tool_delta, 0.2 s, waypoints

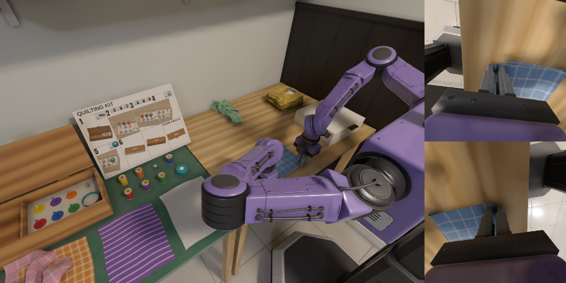R 384 704 638, 0 100 0, 54 0 -84, 10. L 178 704 502, -1 100 0, -54 0 84, 12. Base. Camera 717, -1 67 74, 100 2 0

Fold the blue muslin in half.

R500498502500500500497 L500502501501499500497 B500500500
